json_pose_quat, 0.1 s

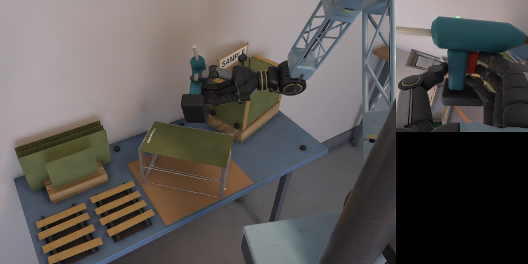R 673 231 366, 24 96 -17, 33 -24 -91, 52, tips 0 -39 176, 30 37 178, 0 37 178, -30 17 179. Base. Camera -243 426 986, 74 -16 -65, -19 -98 3
{"arm": {"position": [0.673, 0.231, 0.366], "rotation": [0.613, -0.762, -0.054, -0.201], "gripper": 0.052, "thumb": [0.000, -0.039, 0.176], "index": [0.030, 0.037, 0.178], "middle": [0.000, 0.037, 0.178], "ring": [-0.030, 0.017, 0.179]}, "base": [0.000, 0.000, 0.000]}

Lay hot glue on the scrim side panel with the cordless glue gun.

{"arm": {"position": [0.668, 0.146, 0.356], "rotation": [0.554, -0.770, -0.121, -0.293], "gripper": 0.037, "thumb": [0.000, -0.030, 0.174], "index": [0.030, 0.030, 0.177], "middle": [0.000, 0.032, 0.177], "ring": [-0.030, 0.004, 0.174]}}
